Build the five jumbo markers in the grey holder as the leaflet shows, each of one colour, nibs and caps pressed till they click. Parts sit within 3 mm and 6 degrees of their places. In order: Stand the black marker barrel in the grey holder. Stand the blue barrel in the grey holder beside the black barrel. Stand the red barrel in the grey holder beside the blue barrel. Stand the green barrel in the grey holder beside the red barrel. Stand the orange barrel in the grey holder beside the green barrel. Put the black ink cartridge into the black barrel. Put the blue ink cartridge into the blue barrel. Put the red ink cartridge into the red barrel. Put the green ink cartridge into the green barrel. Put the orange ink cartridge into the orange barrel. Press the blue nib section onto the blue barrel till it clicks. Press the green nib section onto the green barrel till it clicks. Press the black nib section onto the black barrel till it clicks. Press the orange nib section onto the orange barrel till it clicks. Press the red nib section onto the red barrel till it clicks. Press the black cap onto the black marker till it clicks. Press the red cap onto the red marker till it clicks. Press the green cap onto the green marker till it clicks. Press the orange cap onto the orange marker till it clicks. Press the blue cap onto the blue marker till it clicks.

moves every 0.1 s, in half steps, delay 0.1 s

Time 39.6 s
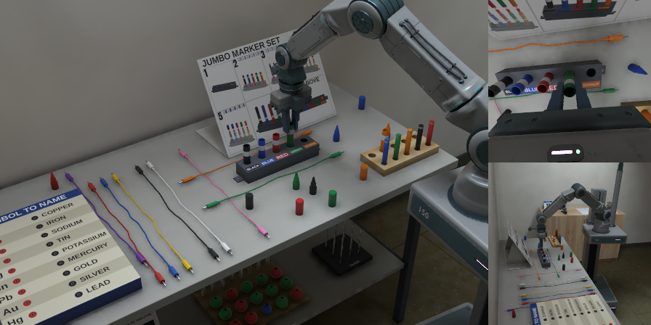C535 R531739634500600500585500553019e572628576

R500522500
R500514500
hold
hold
R500502500500500500515
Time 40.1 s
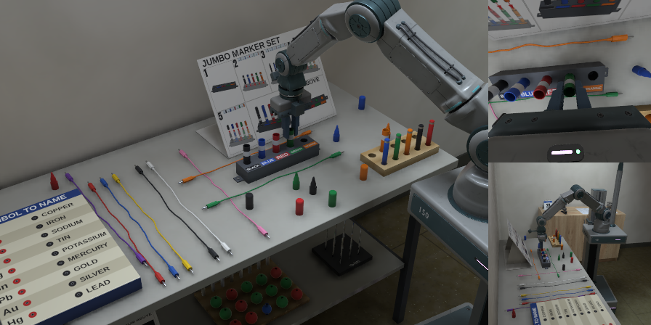C535 R530743634500600500585500553019e570630577

hold
hold
hold
R502492499
R502464499
R507434501
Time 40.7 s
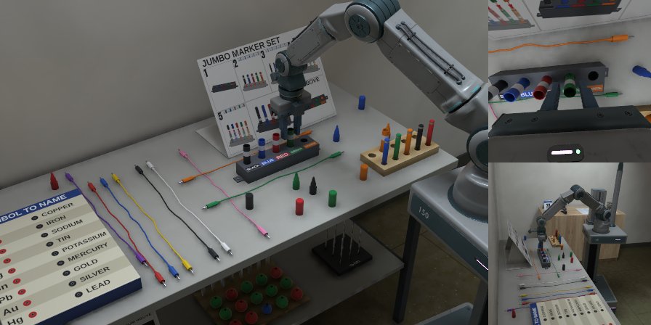C535 R531743634500600500585500553034e570630577

R531420501
R564430499
R590460498
R605488498
R611508497
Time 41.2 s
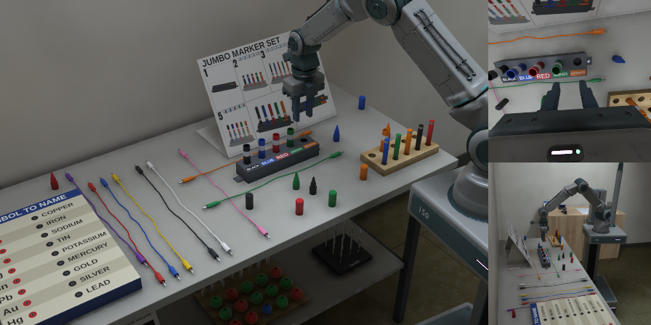C535 R541728633500600500585500553034e580618573

R611512497
R611514497
R611516497500498500500
R611516497
R611514497
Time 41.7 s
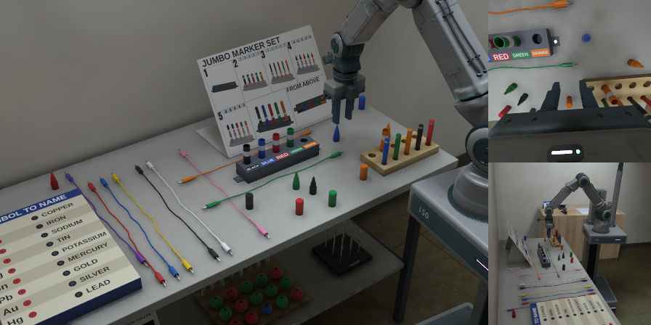C535 R570731633500600500584500554034e592610574

R607514499
R600514498
R579510499
R555506499
R528504498
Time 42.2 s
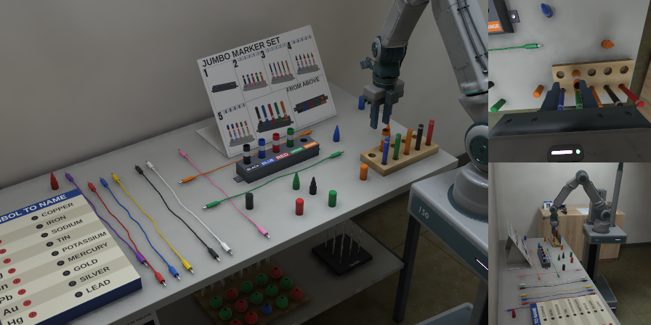C535 R596734632500600500584500554034e605606578

hold
hold
hold
R501524502
R501546502
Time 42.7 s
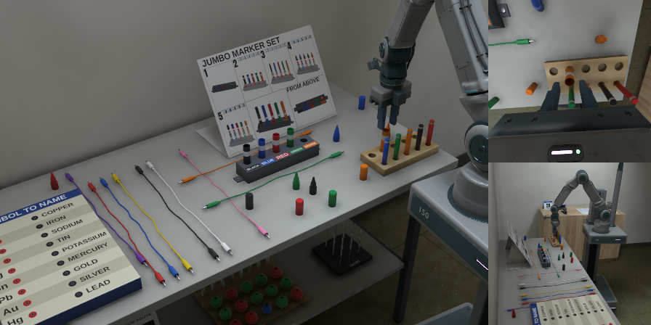C535 R599735631500600500584500554034e605606579

R500550500
R498534501
R499516498
hold
hold
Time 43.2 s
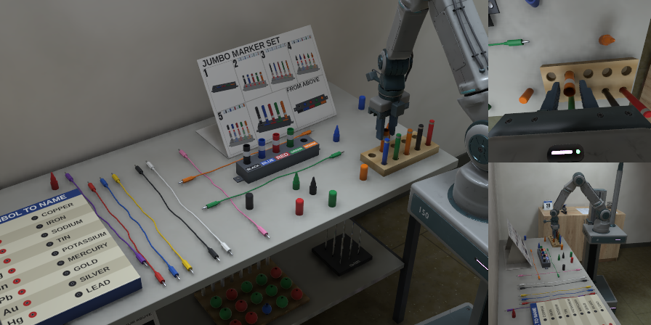C535 R599744632500600500584500554034e603611585

R500498500500500500466
hold
hold
hold
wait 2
R500472500
